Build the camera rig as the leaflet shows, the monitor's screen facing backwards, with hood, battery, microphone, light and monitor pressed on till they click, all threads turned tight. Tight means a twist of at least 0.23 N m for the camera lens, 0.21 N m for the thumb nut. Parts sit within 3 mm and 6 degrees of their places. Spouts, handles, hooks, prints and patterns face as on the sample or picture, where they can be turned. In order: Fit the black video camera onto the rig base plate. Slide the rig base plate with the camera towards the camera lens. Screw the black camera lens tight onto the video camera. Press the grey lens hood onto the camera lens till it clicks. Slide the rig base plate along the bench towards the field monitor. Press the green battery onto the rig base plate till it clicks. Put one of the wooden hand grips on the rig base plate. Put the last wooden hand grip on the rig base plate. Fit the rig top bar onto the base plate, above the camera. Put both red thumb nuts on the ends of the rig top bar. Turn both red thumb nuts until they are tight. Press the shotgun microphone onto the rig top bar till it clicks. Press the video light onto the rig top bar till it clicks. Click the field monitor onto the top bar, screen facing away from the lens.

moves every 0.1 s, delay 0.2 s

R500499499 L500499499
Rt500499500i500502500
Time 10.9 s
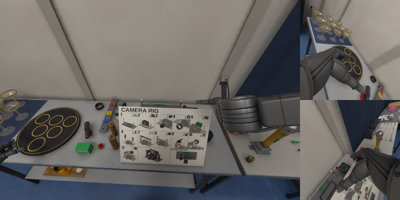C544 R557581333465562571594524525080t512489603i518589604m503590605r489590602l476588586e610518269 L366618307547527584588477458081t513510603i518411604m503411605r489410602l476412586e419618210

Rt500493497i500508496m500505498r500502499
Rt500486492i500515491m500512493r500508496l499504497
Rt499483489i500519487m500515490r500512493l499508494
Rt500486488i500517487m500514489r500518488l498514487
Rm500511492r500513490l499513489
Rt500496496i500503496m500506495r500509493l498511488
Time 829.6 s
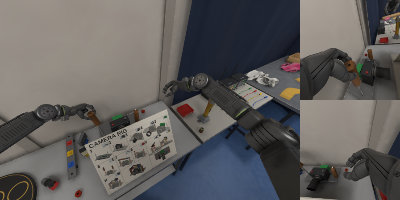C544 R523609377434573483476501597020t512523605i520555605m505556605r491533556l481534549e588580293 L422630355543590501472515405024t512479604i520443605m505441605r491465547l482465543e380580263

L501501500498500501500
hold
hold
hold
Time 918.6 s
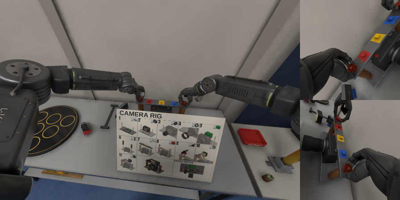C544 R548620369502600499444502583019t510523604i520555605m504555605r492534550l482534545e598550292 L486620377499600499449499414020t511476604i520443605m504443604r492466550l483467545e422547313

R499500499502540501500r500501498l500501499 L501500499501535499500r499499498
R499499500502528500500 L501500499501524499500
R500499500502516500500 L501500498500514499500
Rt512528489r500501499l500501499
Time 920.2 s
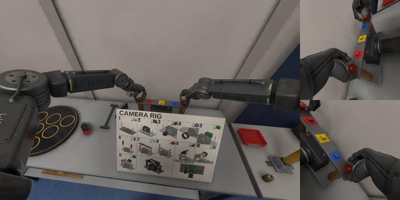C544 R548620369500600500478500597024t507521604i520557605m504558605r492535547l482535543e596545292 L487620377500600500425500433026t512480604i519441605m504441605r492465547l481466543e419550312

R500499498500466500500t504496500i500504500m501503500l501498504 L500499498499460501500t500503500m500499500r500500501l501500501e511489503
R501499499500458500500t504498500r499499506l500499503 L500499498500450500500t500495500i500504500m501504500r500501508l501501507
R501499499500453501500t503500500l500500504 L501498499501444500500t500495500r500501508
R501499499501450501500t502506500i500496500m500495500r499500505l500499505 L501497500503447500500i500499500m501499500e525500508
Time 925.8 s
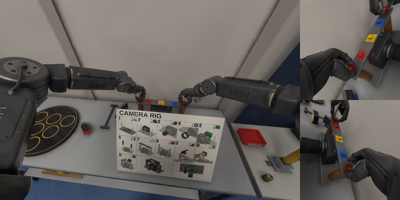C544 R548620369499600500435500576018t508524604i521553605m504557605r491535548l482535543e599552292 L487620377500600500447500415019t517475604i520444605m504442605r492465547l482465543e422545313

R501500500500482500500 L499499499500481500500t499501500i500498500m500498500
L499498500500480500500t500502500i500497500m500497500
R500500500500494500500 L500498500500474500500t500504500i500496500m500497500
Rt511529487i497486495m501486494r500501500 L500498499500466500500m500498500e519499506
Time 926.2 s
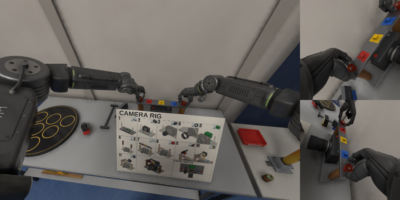C544 R548620369500600500423500563019t512524604i521555605m503556605r491535547l482535543e598557291 L486620377500600500463500407025t517478604i520441605m504439605r492466548l481466544e423544313

L500499499500462500500t495502500i500503500m501505500r500500508l501501506
L501499499501466500500m501505500
L501499499501475500500t496501500m501505500
Li500504500m501500500l500500502
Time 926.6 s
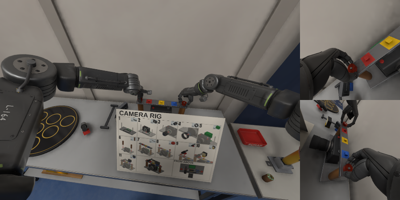C544 R548620369500600500421500561019t514524604i521555605m503556605r492536547l482535543e598557292 L487620377500600500499500400027t514481604i520441605m505441605r492466553l482467548e429544314

Rt508529487 L500500498500497500500i500504500m500499500
L499501499500507500500t500496500i500501500m500503499
L499501499500518500500t501485497i499506498m499509497r500500498l500500499
L499501499500529500500t502475492i498511496m499514495l501500498e484499495
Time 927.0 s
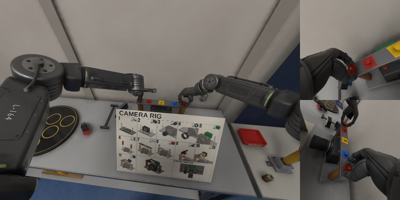C544 R548620369500600500421500561019t514524604i521555605m503556605r492536547l482535543e598557291 L487620377500600500509500400027t513481604i520443605m506440605r492466555l482467550e430544315

L499501498500537500500t502475490i498513496m499514495r500500497
L499500498500542500500t501475490i499514496m500515495l501500498
Rt507529488 L499500498500540500500i499515496r500500498l500500498
L500500499501533499500t496476490i499516495r500500498l500500498
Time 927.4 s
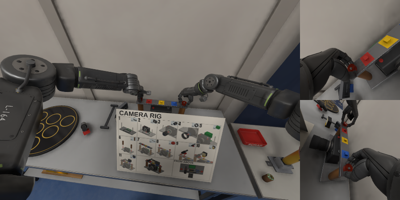C544 R548620369500600500421500561019t513524604i521554605m503556605r492536547l482535543e598557291 L487620377499600500474500403020t517475603i519443605m504443605r492466553l483467548e425544313

L500500499501523499500r500500498l500500498e496502499
Lt493476490r500500498
L501500498t491476490i497514495r500500498l500499498
L501500498500503500500
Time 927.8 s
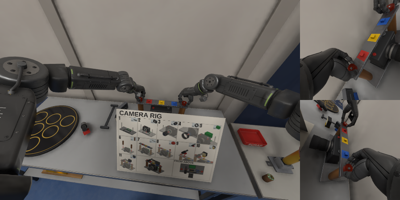C544 R548620369500600500421500561019t513524604i521554605m503556605r492536547l482535543e598557291 L486620377500600501447500415019t520475603i521444605m504444605r492466550l482467546e422544312

Lt490476490r499499498
hold
Rt506529487m502487495
L501500498499499500500t497487496i499508498m501507497
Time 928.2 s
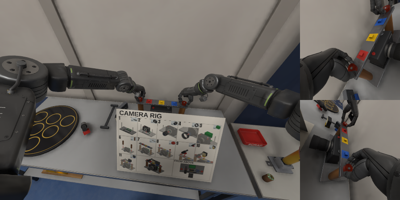C544 R548620369500600500421500561019t513524604i521554605m503556605r492536547l482535543e598557292 L486620377500600501446501416019t514476604i521444605m503444605r491465548l482466544e422544312

L502499498499495500500t502500500i500500501m500501500r501500501e501505501
L502499498499490500500t502501500i500499500m500499500
L501499498499484500500t501501500i500498500m500498500e503506502
L501499498500481500500t501501500i500498500m500498500
L500498498500479500500t501502500i500497500m500497500
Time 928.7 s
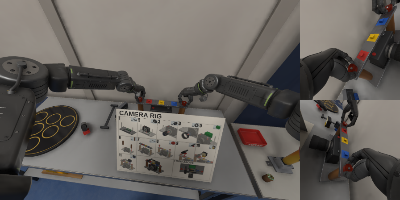C544 R548620369500600500421500562019t513524604i521554605m505557605r492536547l482535543e598557291 L486620377500600500451500413023t515478604i521442606m503443605r492465549l482466544e422545312

L500498499501474500500t500505500i499496500m501495500r499500502l500500501
L500499499501465500500t498504500i499498500m502496500r500502503l500500503
L500499499501462500500t497496501i499506500m502504500r499501506l500501506
L500499499501466500500t498496501i500506500m501505500
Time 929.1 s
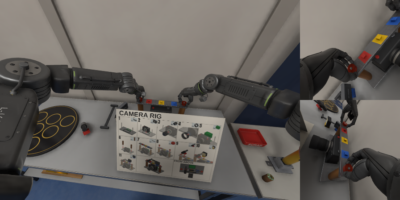C544 R548620369500600500421500562019t513524604i521554605m505557605r492536547l482535543e598557291 L487620377500600500474500404031t515481604i521438606m504438605r492465550l482466545e424546313

L500499499501476500500t499495500i500506500m500505500
Lt500494500i500501500m500500499e512499503
L499500499500497500500m500500499
L499500499500506500500t500500499i499503499m500502499
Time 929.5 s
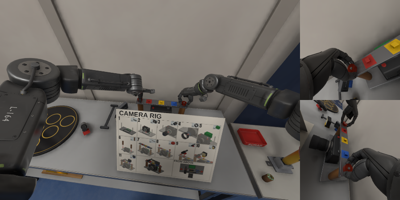C544 R548620369500600500421500562019t513524604i521555605m505557605r492536547l482535543e598557291 L487620377500600500509500400023t513477605i521443606m505440606r491466555l482467550e429546315

L499501499500516500500t501490496i498510497m500508498r500500499l500500499
L498501499500527500500t502479492i498515496m500513496r500500497l501500498
Rt505528488 L498501498500535500500t503472488i498517494m500515494
L498500498500540500500t501473489m500513495l501500498e482499494
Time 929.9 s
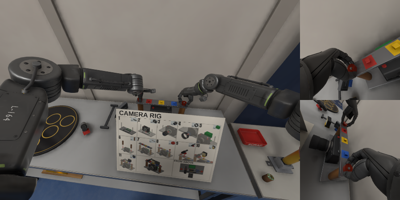C544 R548620369500600500421500562019t513524604i521555605m505557605r492536547l482535543e598557291 L487620377500600500501500400020t514476604i520444605m505442605r491466555l482467550e427546314

L499500498500538500500r500500498l501500498
L500500498500532499500t496474489i497517494r500500498
L501500498501522499500t493475489i497518494r500500498l500500498
L501500498501513499500
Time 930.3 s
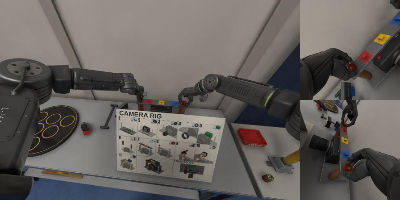C544 R548620369500600500421500562019t513524604i521554605m505557605r492536547l482535543e598557291 L486620377499600500462499408018t521474604i521443606m505444604r491466552l483467547e422546312

Lt491475489r500500498l500500498
hold
Lt489475489r500499498l500499498
hold
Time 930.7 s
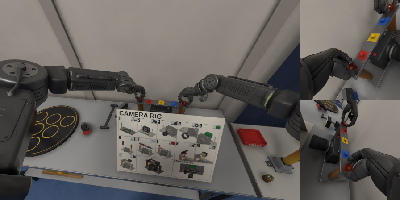C544 R548620369500600500421500562019t513524604i521554605m505557605r492536547l482535543e598557291 L486620377500600501449501414018t521474604i520443606m504444604r492467549l482467545e421546312

Lt487475489
Rt502515496i497493498m500493498 L501500497499497500500t494487496i499509498m500506498
Rt501500500i500499500m500499500 L501500497499490500500t501500500i500500501m500501500r500501501l500501501
Rt500499500i500501500m500501500 L501499498500487500500t500501500i500499500m500499500
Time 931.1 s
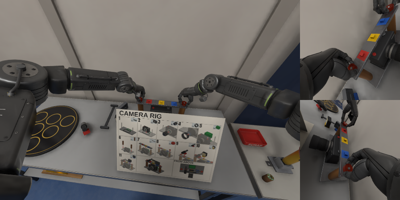C544 R548620369500600500421500562019t512524604i521555605m505557605r492536547l482535543e598557291 L486620377500600501450501413018t520474604i520443606m504444605r492466548l482466543e421546312

R500500499500501500500t500499500i500502500m500502500 Lt500502500i500499500m500498500
R500500498t500499500i500502500m500502500 Lt500502500i500498499m500498500
Rt501498500i500503500m500503500 Lt500503500i500497500m500498500
Rt501491500i499509500m500508500r500500501l500499502 Lt497510500i500493499m501491500r500500502l501500501
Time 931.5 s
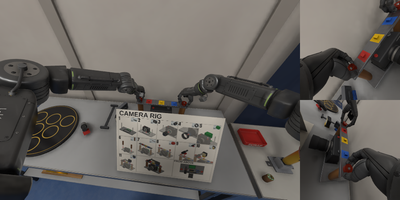C544 R548621369500600500422500562025t512521605i522557605m505559606r492536547l482535543e598557291 L486620377500600500460500408023t521476604i520441606m504441605r492467549l482467544e422546312

Ri499509500r500498505 Lt495510500r500500503l501500503
Rt500494500i499506500m500504500r500499504l501498504 Lt494508500m501495500
Rt500498500l500500503 Lt495503500m501500500l500501502
Ri499500500r500500502l500500503 Lr500500502l500500501
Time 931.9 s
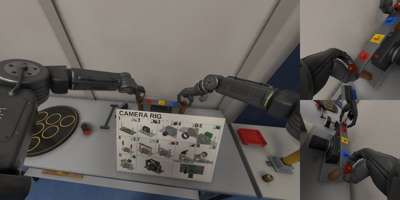C544 R548621369500600500422500562041t513513605i521566605m505566606r492534551l482534545e598557291 L486620377500600500460500408039t516486604i520435605m505433605r492467552l482467547e422546312

Rl500500502 L499493498l500500502
Rr500500502 L499482498t499500500r500500502
Rt500501500r500500502 L490475496500502499500t499504500i500496500m500496500e490486494
Rl500500501 L474475492500504497500l500500501
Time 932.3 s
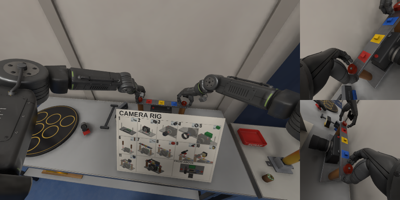C544 R548621369500600500422500562041t513512605i520566605m505566606r492535553l482534548e598557291 L486618376500600500460500408040t514487604i520434605m505434605r492467554l482467549e421545312

L457484487499507495500r500499501
Rr500500501 L444495482498510494500
L437505480497512494500
Rr500499501 L434511479496512494500
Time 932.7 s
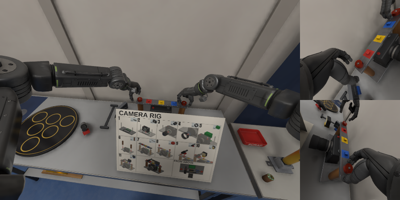C544 R548620369500600500422500562040t513513605i520566605m505566606r492534555l482534549e598557291 L476612374504600500454502411047t513490604i520430605m506430605r492466555l482467550e410542306

Rl501499500 L434514478495512494500
Rl501499501 L435515478495512495500e460522465
L435516478495513495500e467523468
L435516478495514495500
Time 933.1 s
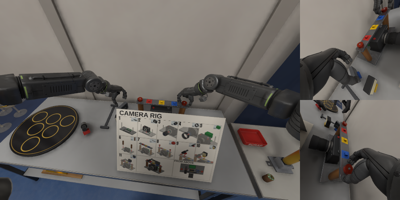C544 R548620369500600500422500562040t513513605i520566605m505566606r492534556l482533550e599557291 L455616367510599494443501418048t513490604i520430605m506430605r492466555l482467550e394548295

L435515478495514495500
L435515478495513495500
L435514478495513496500
L435513478495513496500
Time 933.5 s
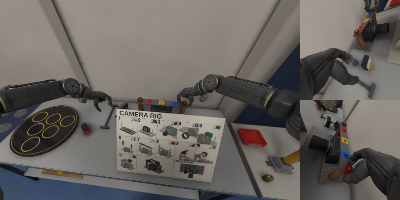C544 R548620369500600500422500562040t513513605i520566605m505566606r492534556l482533550e599557291 L435622360514598486432499427048t513490604i520430605m506430605r492466555l482467550e386555285

L437513479495513496500
L441514480495512496500
L453516482496510496500e503509504
L468518486
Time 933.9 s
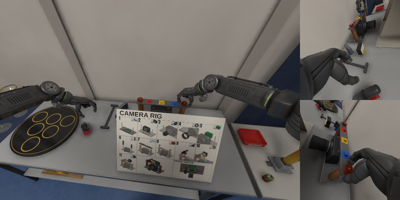C544 R548620369500600500422500562040t513513605i520566605m505566606r492534556l482533550e599557291 L414627354516596479423499437048t513490604i520430605m506430605r492466555l482467550e383560280

L483516491499504499500
L492511495
L497505497
L499502498
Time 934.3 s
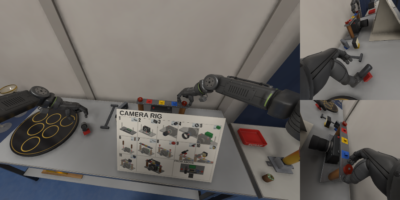C544 R548620369500600500422500562040t513513605i520566605m505566606r492534556l482533550e599557291 L406632350517595476419500441048t513490604i520430605m505430605r492466555l482467550e384562281

hold
hold
hold
hold
hold
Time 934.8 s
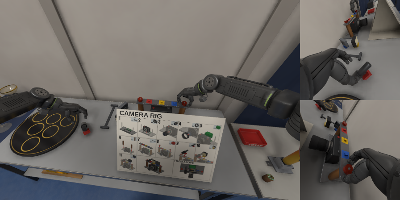C544 R548620369500600500422500562040t513513605i520566605m505566606r492534556l482533550e599557291 L406633350517595476419500441048t513490604i520430605m505430605r492466555l482467550e384562281

L502498499
hold
hold
L502499499
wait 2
L503509497501500502500
L504518496502499503500
L505527495502499503500
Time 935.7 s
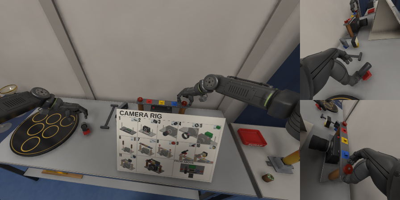C544 R548620369500600500422500562040t513513605i520566605m505566606r492534556l482533550e599557291 L406633350517595476419499441048t513490604i520430605m505430605r492466555l482467550e384562281

L504530495502499502500t500496500i500503500m500503500
L504529495t500494500i500505500m500508500
L503524496i500505500m500505500
L502515497t500496500i500505500m500505500
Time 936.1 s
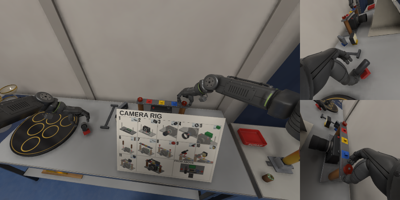C544 R548620369500600500422500562040t513513605i520566605m505566606r492534556l482533550e599557291 L407641349515596477419498441044t513489604i520432605m505432605r492466555l482467550e385565282

Lt500496500i500505500m500504500
L501502498i500504500
Lt500497500i500504500m500505500
Lt500497500i500504500m500505500
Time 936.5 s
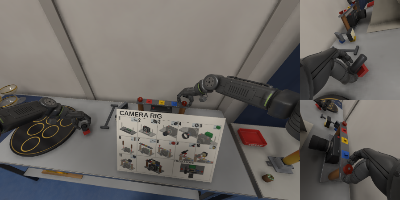C544 R548620369500600500422500562040t513513605i520566605m505566606r492534556l482533550e599557291 L408646349514596478420498441032t513483604i520438605m505439605r492466555l482467550e386567282

L501499499t500499500i500504500m500499500
Lt500501500i500504500m500499500
Li500504500
Li500504500
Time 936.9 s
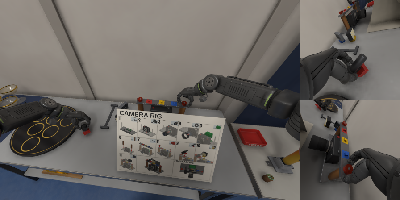C544 R548620369500600500422500562040t513513605i520566605m505566606r492534556l482533550e599557291 L407646349514596478420498441028t513482604i520444605m506440605r492466555l482467550e386567282

Li500504500
Li500504500
Li500505500
Li499505500
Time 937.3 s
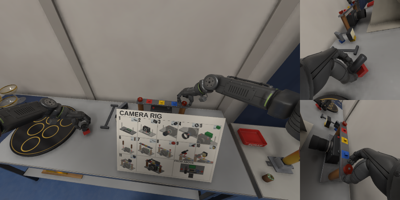C544 R548620369500600500422500562040t513513605i520566605m505566606r492534556l482533550e599557291 L408646349514596478420498441027t513483604i520448605m506440605r492466555l482467550e386567282

Li499505500
Li500505500
Lt500496499i500502499m500502499
Lt500489498i499503498m500505498r500500498l500499499
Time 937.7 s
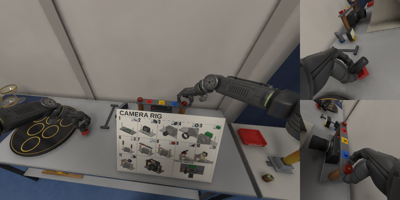C544 R548620369500600500422500562040t513513605i520566605m505566606r492534556l482533550e599557291 L408646349514596478420498441025t513484604i520453606m506440605r492466555l482467550e386567282

Lt501487498i499503498m500505499l501500498
Li499506498m500504499r500500497l501500498
Lt502489498i498508497m499505499l501500498
Lt502487497i498510496m499507498r500500498l501500498
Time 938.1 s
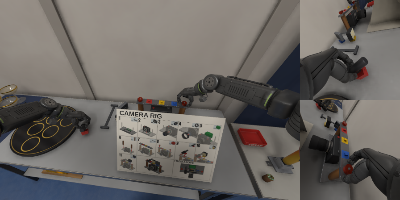C544 R548620369500600500422500562040t513513605i520566605m505566606r492534556l482533550e599557291 L408646349514596478420498441020t513480604i520452605m506443605r492466553l482467548e386567282

Lt502485496r500500498l500500498
Lt502483496i498511496m500507498r500500498l500500498
Lm500507498r500500498l500500498
L501497499t501482495i497511496r500500498
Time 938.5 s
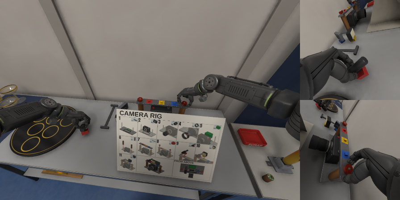C544 R548620369500600500422500562040t513513605i520566605m505566606r492534556l482533550e599557291 L408646349514596478420498441019t513480604i520453605m505444604r492466550l482467545e386567282

L501487499500499500500t502481495r500500498l500499498
L501476498501498501500m500508497r500499498
L502473497502492504500t502480494i498512495
L503477495504487507500l500499499
L505485494505482508500t503477493i497513494m499509496r499499499
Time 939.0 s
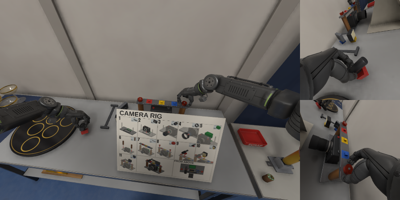C544 R548620369500600500422500562040t513513605i520566605m505566606r492534556l482533550e599557291 L408642348514597478420498439019t513480604i520453605m505444605r492466548l482466543e383564279

L506492493506480509500t503477492m499510496
L507496492506478509500e488487477
L508498491507478509500r500499500e491489482
L510498490507478509500
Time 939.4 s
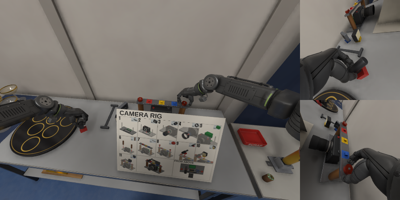C544 R548620369500600500422500562040t513513605i520566605m505566606r492534556l482533550e599557292 L408638347508599485434494425018t513480604i520453605m505445604r491465547l482465543e379560271

L511498489507478509500
L512498488507478509500
L513498488507478509500
L512499488508478509500
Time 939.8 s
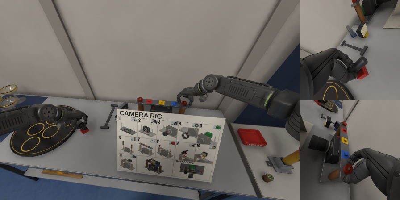C544 R548621369500600500422500562040t513513605i520566605m505566606r492534556l482533550e599557292 L411639345500600493454494411018t513480604i520453605m505445604r492464547l482465543e376558266

L512499489508478509500
L512498490509478510500
L512498489508478510500
L513497489509478510500
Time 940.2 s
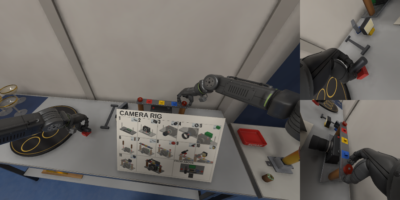C544 R548621369500600500422500562040t513513605i520566605m505566606r492534556l482533550e599557292 L414639341490600499477496403018t513480604i520453605m505445604r492464547l482465543e376558264

L513498489508478510500
L512500489508479509500
L511501490507482508500
L509506492506486506500
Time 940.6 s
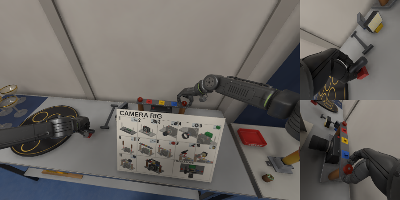C544 R548621369500600500422500562040t513513605i520566605m505566606r492534556l482533550e599557292 L417639338479598503501504400018t513480604i520453605m505445604r492464547l482465543e377560269

L506510494504490505500
L504510496
Le506503511
L501503498500499501500
